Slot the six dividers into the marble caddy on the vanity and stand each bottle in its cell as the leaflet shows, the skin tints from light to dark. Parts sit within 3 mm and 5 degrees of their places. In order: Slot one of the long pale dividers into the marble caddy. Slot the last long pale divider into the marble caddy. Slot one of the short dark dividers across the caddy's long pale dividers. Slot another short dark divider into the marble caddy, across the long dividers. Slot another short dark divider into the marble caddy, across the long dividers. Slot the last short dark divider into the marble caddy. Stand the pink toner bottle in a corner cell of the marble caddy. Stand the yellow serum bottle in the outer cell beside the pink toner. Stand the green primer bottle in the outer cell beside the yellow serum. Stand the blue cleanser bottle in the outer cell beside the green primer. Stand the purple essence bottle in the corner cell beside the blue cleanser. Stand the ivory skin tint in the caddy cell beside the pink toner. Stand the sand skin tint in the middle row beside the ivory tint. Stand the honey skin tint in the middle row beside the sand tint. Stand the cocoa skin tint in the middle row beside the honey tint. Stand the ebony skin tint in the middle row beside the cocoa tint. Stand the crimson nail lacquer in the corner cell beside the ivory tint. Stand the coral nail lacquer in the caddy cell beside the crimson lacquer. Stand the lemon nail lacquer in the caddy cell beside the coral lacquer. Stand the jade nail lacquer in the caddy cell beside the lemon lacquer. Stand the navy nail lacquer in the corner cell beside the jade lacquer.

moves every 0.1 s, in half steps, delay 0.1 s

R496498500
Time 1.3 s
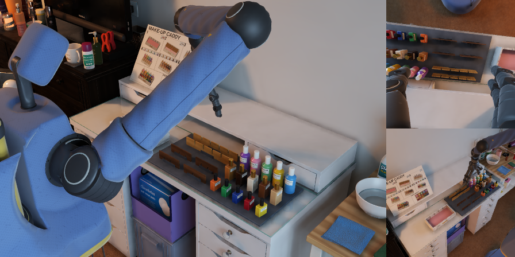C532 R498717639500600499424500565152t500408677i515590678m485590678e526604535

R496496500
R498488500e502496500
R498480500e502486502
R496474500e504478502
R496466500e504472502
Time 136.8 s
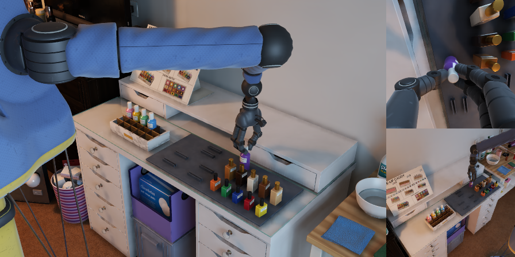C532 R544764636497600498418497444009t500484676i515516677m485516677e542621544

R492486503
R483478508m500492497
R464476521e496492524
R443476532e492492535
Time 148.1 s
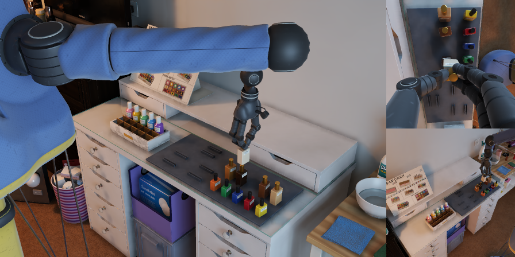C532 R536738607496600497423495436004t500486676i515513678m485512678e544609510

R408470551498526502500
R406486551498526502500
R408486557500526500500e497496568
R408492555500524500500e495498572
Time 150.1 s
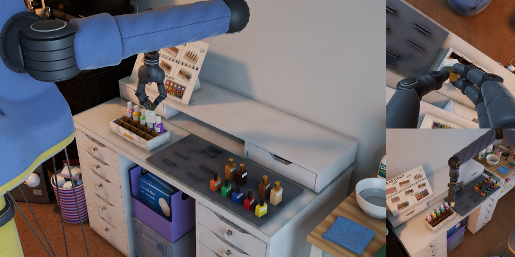C532 R445736680494600501405494529004t500486676i515513678m485512678e519617599

R423514571502526500500e439528570
R426508575502526500500e437524566
R426514573502524500500e436528562
R425522571502524500500e432536560
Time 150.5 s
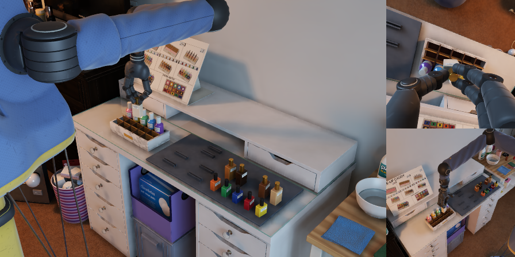C532 R429740697494600503412493548004t500486676i515513678m485512678e505621616

R426520573504526500500e428528559
R431528567502526500500
R440532560502522500500
R455532546502518500500
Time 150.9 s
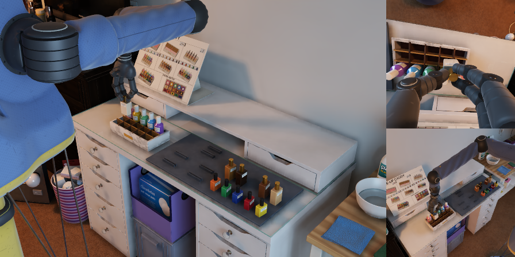C532 R414746713494600504423493564004t500486676i515513678m485512678e489628630

R471530527502512498500
R487520511504506498500
R496508502
hold
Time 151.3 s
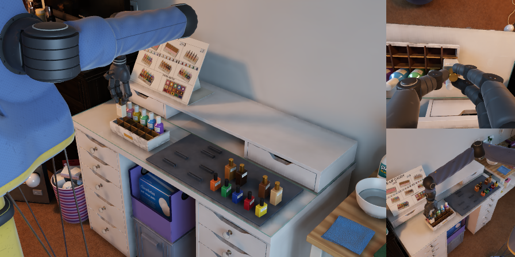C532 R409752718495600505429493570004t500486676i515513678m485512678e481634635

hold
hold
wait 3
R498498498
hold
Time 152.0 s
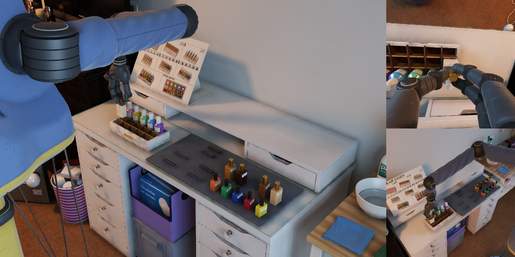C532 R409752718495600506428492569004t500486676i515513678m485512678e481634635

R496498498
hold
hold
R500506502500500498500
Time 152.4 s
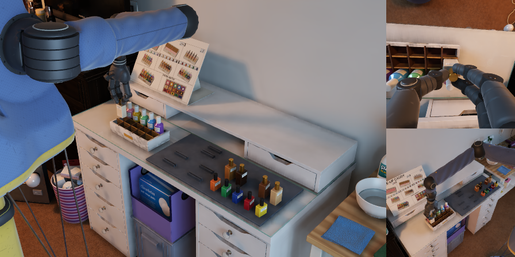C532 R409752718495600506428492569004t500486676i515513678m485512678e481634635

R502514502501500494500
R500524500
R498530500
R498538500e492522499
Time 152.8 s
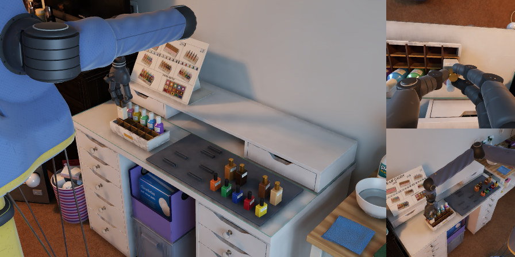C532 R410756718497600506428494569004t500486676i515513678m485512678e479636636

R498540500e490522501
R500534500
R498526500
R496512498
